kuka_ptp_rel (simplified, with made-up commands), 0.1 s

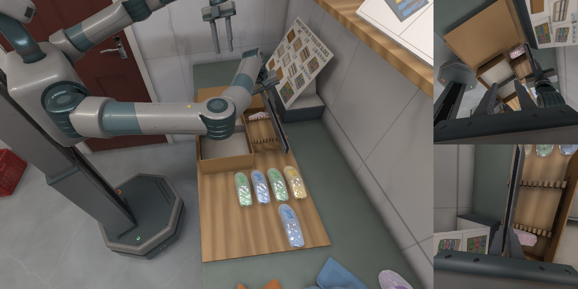R joints 86 44 -86 80 -114 82 -22, 781 -388 971, 32 -19 -93, -80 47 -38, 13. L joints 106 -8 -87 36 -61 92 -95, 695 -164 1189, -14 -37 -92, 61 -77 21, 48. Torso joints 721. Base. Camera 169 -900 1631, 33 56 -76, 81 -58 -8

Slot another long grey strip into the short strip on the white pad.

R: PTP_REL {A1 -0.36, A2 -0.09, A3 -0.08, A4 -0.20, A5 -0.21, A6 -0.40, A7 0.04}
